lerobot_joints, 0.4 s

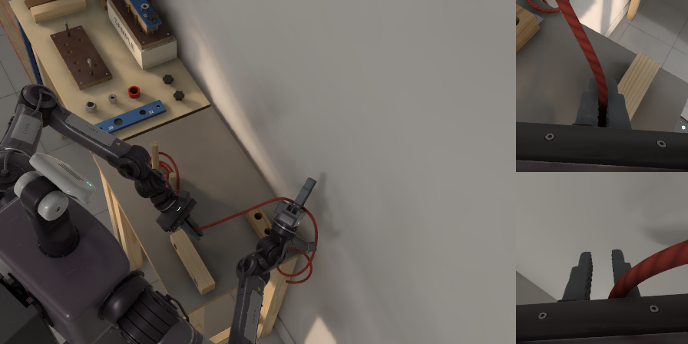R joints 17 39 -40 95 46 16 -50, 637 -241 351, 80 10 59, 58 9 -81, 20. L joints 75 43 -104 114 -26 -5 -112, 411 -51 128, 12 -73 -68, -99 -16 0, 6. Torso joints 821. Base. Camera -168 -565 1663, 47 29 -84, 64 -77 10
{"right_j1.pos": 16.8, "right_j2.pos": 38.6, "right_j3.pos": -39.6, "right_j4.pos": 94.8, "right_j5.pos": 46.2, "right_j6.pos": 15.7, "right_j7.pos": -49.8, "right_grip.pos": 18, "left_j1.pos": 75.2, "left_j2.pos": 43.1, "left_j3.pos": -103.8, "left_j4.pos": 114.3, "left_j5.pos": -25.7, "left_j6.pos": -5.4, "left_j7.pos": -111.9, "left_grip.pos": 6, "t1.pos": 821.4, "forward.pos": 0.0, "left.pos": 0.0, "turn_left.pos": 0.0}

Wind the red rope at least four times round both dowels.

{"right_j1.pos": 20.5, "right_j2.pos": 35.6, "right_j3.pos": -43.0, "right_j4.pos": 93.6, "right_j5.pos": 45.9, "right_j6.pos": 14.5, "right_j7.pos": -52.0, "right_grip.pos": 18, "left_j1.pos": 74.9, "left_j2.pos": 58.7, "left_j3.pos": -107.1, "left_j4.pos": 124.1, "left_j5.pos": -25.6, "left_j6.pos": -3.4, "left_j7.pos": -119.3, "left_grip.pos": 4, "t1.pos": 821.7, "forward.pos": 0.0, "left.pos": 0.1, "turn_left.pos": 0.0}
